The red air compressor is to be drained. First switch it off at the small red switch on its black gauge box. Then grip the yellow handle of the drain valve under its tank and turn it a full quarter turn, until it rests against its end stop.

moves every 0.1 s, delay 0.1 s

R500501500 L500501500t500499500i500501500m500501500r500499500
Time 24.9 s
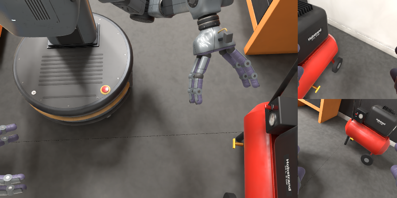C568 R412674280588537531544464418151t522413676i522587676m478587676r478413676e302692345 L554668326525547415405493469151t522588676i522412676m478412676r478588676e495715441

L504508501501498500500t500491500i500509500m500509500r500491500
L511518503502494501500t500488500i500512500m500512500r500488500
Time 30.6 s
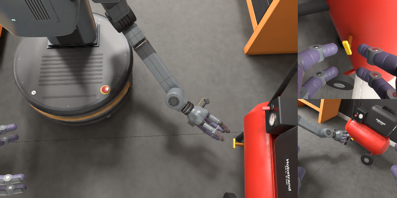C568 R412674280588537531544464418151t522413676i522587676m478587676r478413676e302692345 L582784325581527448513405471031t522525676i522475676m478475676r478525676e470722436

L499507491488485496500
L500507491488486496500
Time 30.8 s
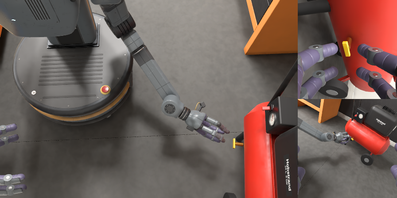C568 R412674280588537531544464418151t522413676i522587676m478587676r478413676e302692345 L582786323588520456513403482031t522525676i522475676m478475676r478525676e470724431

L500508490488486497500
L501508490487486497500
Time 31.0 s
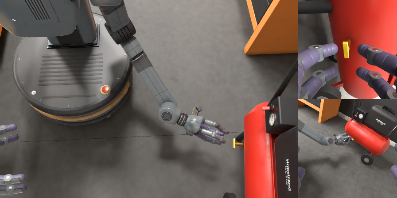C568 R412674280588537531544464418151t522413676i522587676m478587676r478413676e302692345 L582787321592513464511401492031t522525676i522475676m478475676r478525676e470726424

L502508490488486496500
L502507490489487496500
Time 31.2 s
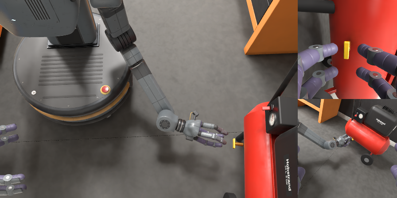C568 R412674280588537531544464418151t522413676i522587676m478587676r478413676e302692345 L583788319596507473509400503031t522525676i522475676m478475676r478525676e471728416

L501506492490489498500
L501505494493491499500
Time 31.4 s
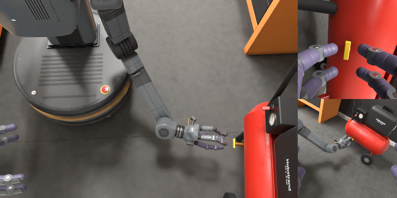C568 R412674280588537531544464418151t522413676i522587676m478587676r478413676e302692345 L583789318598503481505401512031t522525676i522475676m478475676r478525676e472728407

L500503497496495499500
L500502499
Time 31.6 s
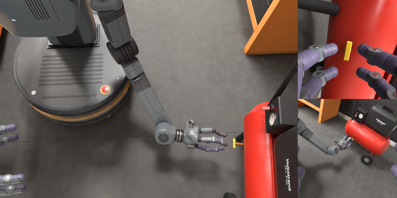C568 R412674280588537531544464418151t522413676i522587676m478587676r478413676e302692345 L583790317599501487503402517031t522525676i522475676m478475676r478525676e473728400

hold
hold
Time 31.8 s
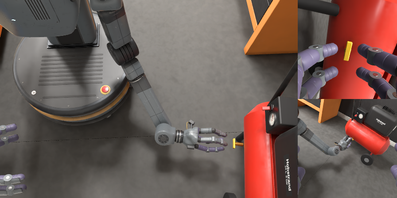C568 R412674280588537531544464418151t522413676i522587676m478587676r478413676e302692345 L583790317599500487503402518031t522525676i522475676m478475676r478525676e474728399

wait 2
L500502500
L501503500
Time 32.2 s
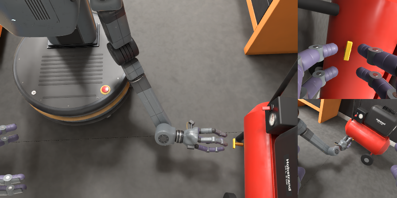C568 R412674280588537531544464418151t522413676i522587676m478587676r478413676e302692345 L583790317599501487503402518031t522525676i522475676m478475676r478525676e474728399

hold
hold
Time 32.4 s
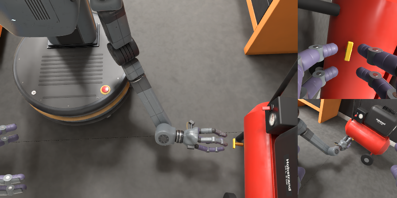C568 R412674280588537531544464418151t522413676i522587676m478587676r478413676e302692345 L583790317599501487503402517031t522525676i522475676m478475676r478525676e474728399

hold
L508500498
L516500497i500501500m500501500r500499500
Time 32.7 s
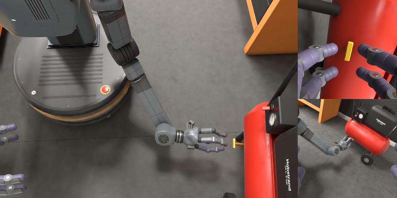C568 R412674280588537531544464418151t522413676i522587676m478587676r478413676e302692345 L584790317599501487503402518031t522525676i522475676m478475676r478525676e474728399

L520499497t500496499i500506498m500506498r500494498
L518500497t500498500i500503500m500503500r500497500
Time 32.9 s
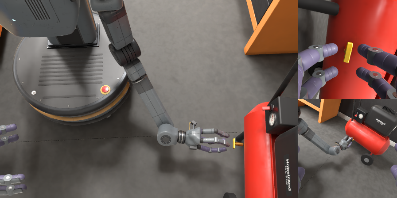C568 R412674280588537531544464418151t522413676i522587676m478587676r478413676e302692345 L587790316599500487503402518031t522525676i522475676m478475676r478525676e477727397

L517499497t500495499i500507498m500507498r500493498
L514500497t500501501i500499501m500499501r500501501
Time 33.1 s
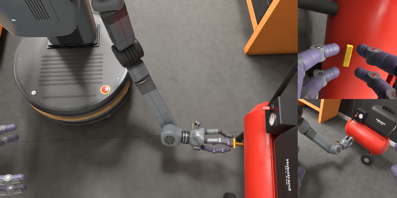C568 R412674280588537531544464418151t522413676i522587676m478587676r478413676e302692345 L591789316599500487503402518025t522523675i522478675m478478675r478522675e480727396

L509500499t500500501
hold
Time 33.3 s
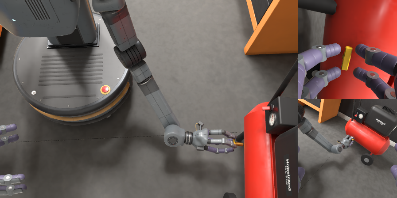C568 R412674280588537531544464418151t522413676i522587676m478587676r478413676e302692345 L594789315599500487503402518022t522521675i522480675m478480675r478520675e482726394

hold
Lt500495499i500504500m500504500r500496500
